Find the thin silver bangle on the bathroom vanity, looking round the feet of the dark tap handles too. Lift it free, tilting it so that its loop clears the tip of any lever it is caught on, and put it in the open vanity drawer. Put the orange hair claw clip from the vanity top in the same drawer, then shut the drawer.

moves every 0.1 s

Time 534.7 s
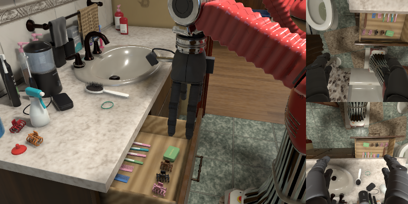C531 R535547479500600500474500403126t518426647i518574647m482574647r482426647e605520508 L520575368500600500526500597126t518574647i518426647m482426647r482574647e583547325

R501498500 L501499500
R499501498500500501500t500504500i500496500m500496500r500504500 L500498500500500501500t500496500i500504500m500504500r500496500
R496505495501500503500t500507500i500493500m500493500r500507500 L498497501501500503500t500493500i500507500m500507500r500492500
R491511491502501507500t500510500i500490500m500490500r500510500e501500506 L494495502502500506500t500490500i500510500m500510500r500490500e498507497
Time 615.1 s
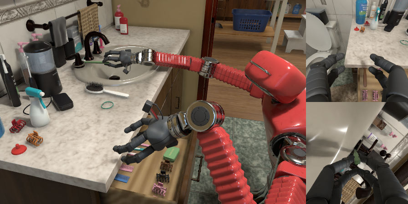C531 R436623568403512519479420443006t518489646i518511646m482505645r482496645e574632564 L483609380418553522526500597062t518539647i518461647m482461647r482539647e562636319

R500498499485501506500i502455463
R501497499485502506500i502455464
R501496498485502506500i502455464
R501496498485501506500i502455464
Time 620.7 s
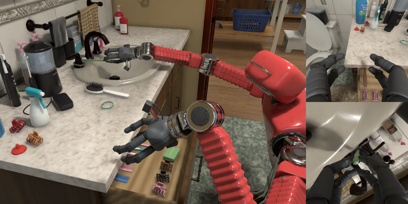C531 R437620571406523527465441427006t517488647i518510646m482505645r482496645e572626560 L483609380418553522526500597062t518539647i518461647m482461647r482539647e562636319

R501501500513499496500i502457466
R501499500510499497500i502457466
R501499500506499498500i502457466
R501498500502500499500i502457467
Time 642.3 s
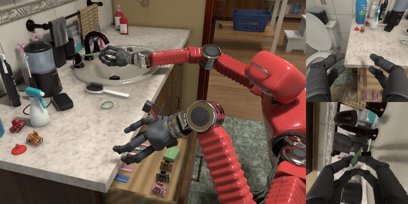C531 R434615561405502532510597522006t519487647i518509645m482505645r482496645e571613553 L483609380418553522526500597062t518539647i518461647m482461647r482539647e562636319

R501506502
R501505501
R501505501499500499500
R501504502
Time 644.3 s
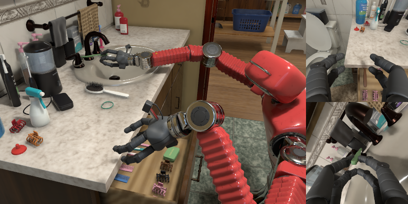C531 R434618562403504525519577561006t519487647i518509645m482505645r482496645e573611554 L483609380418553522526500597062t518539647i518461647m482461647r482539647e562636319

R501498501514497496500i500460473
R501499501514497496500e502500502
R502497500515497496500
R502497501514497496500e501498501
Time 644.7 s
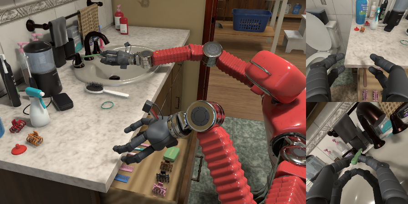C531 R434618563403505522520561577006t519487647i518509645m482505645r482496645e573610554 L483609380418553522526500597062t518539647i518461647m482461647r482539647e562636319

R501498501514497495500
R501499500514497495500
R502498500515497496500
R502499501515497496500
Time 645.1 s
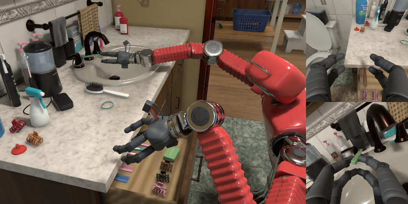C531 R434618563402507520520544587006t519487647i518509645m482505645r482496645e574608553 L483609380418553522526500597062t518539647i518461647m482461647r482539647e562636319

R501499501514497496500
R501498500512497496500
R501498500508498497500t500535477i501460474
R501499500504499498500
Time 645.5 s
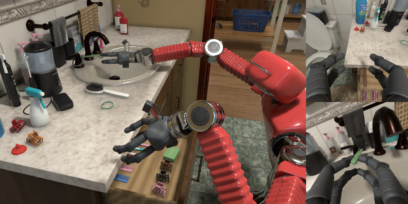C531 R434619563402509517519527594006t519487647i518509645m482505645r482496645e574605551 L483609380418553522526500597062t518539647i518461647m482461647r482539647e562636319

hold
hold
hold
R501498500502498500500
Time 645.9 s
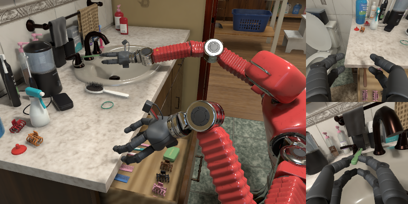C531 R434619563402510517519526595006t519488647i518510646m482505645r482496645e574605551 L483609380418553522526500597062t518539647i518461647m482461647r482539647e562636319

R502499500505497500500
R502500502508497499500
R502500502509496498500
R502500502509496498500
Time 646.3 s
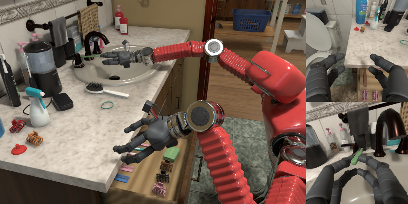C531 R435620564401510514515514598006t519487647i518510646m482505645r482496645e575605552 L483609380418553522526500597062t518539647i518461647m482461647r482539647e562636319

R501500503510496499500
R501500502510496499500
R501500502510496498500
R501499502509496498500
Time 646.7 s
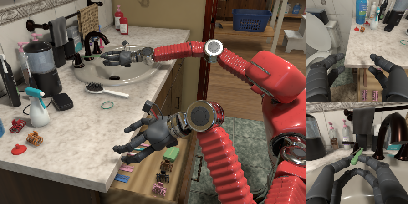C531 R435620565401510510510499599006t519487647i518510645m482505645r482496645e575606554 L483609380418553522526500597062t518539647i518461647m482461647r482539647e562636319

R500499502508496499500i501460474
R500500501505497499500
Rt500535476i501460474
R501496499i501460474
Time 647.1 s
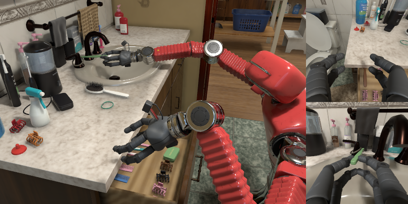C531 R435621566401511508507493599006t519487647i518510645m482505645r482496645e575607554 L483609380418553522526500597062t518539647i518461647m482461647r482539647e562636319

Ri501460475
Ri501460475
Ri501460475
Ri501460475
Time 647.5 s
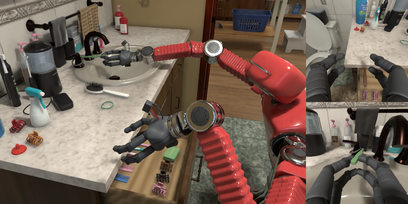C531 R435621566401511508508493599006t519488647i518510646m482505645r482496645e575607554 L483609380418553522526500597062t518539647i518461647m482461647r482539647e562636319

Ri501460475
Ri502460475
R500498501i502460475
R498499502i502460475
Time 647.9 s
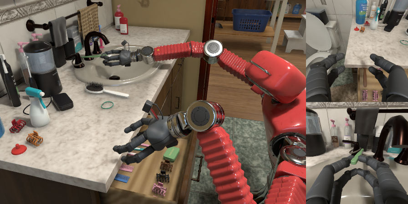C531 R435621566401511508508493599006t519488647i518510646m482505645r482496645e575607554 L483609380418553522526500597062t518539647i518461647m482461647r482539647e562636319

R497500502499500500500i502460475
R496500502i502460475
R496499502499500501500i502460475
R495499502498500501500i502460475
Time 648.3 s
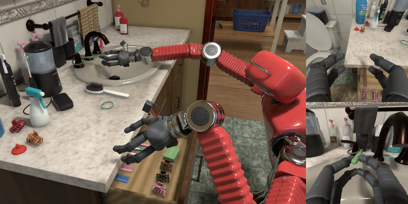C531 R432622567401510509508495600006t519488646i518510646m482505645r482496645e573610553 L483609380418553522526500597062t518539647i518461647m482461647r482539647e562636319

R494499501i502460475
R494499500499500501500i502460475
R494500500498500501500i502460475
R495499501i502460475
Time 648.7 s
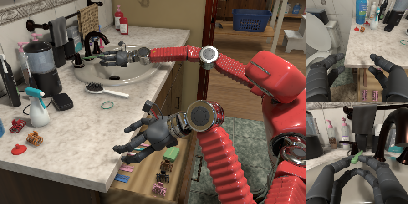C531 R429622568401510509509498600006t519488646i518510646m482505645r482496645e569613550 L483609380418553522526500597062t518539647i518461647m482461647r482539647e562636319

R495499500498500500500t499535476i502460475
R495498500i502460475
R497498499i502460475
R499499500t501535476i502460475
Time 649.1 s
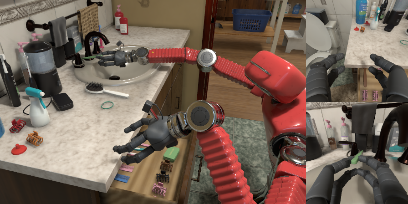C531 R428622568401510509509499600006t517488646i518510646m482505645r482496645e567616546 L483609380418553522526500597062t518539647i518461647m482461647r482539647e562636319

Ri502460475
Ri502460475
R501497499500499501500i502460475
R501497499i502460475
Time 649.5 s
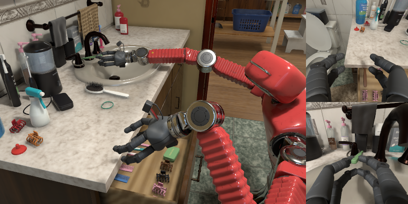C531 R427622568401509509509499600006t518488646i518510646m482505645r482496645e566616546 L483609380418553522526500597062t518539647i518461647m482461647r482539647e562636319

Ri502460475
Ri502460475
R501498499499500500500i502460475
R501498498496500501500i502460475
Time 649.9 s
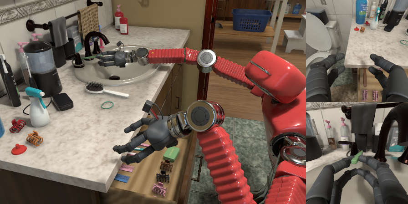C531 R427622568401509510510499600006t518488646i518510646m482505645r482496645e567616547 L483609380418553522526500597062t518539647i518461647m482461647r482539647e562636319

R501497497493501502500i502460475
R501498498491502502500i502460475
R500498496489502503500i502460475
R500498496487502503500i502460475
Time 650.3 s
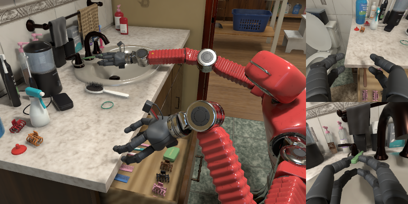C531 R427622567401507512512513598006t518488646i518510646m482505645r482496645e567616547 L483609380418553522526500597062t518539647i518461647m482461647r482539647e562636319

R501498497487503503500i501460475
R500496496487503504500i501460475
R500497496486503504500i501460475
R499498497485503503500i501460475
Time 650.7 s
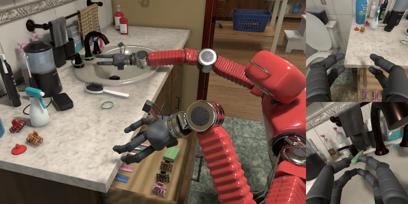C531 R427622566401506516517536592006t518488646i518510646m482505645r482496645e567616547 L483609380418553522526500597062t518539647i518461647m482461647r482539647e562636319

R499496496486503503500i501460475
R500495496486504504500i501460475
R499497496485504504500i501460475
R499497498485503504500i501460474
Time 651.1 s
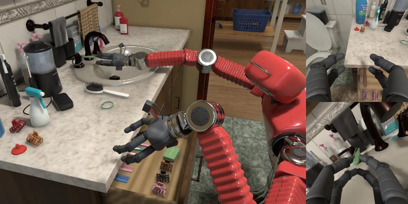C531 R426621565402505521520556580006t518489646i518511647m482505645r482496645e566616546 L483609380418553522526500597062t518539647i518461647m482461647r482539647e562636319

R499496497485503504500i501459474e498508500
R500496498486503504500i501459474e497509502
R500497498486504504500i501459474e497510501
R499497498486504504500i501458473
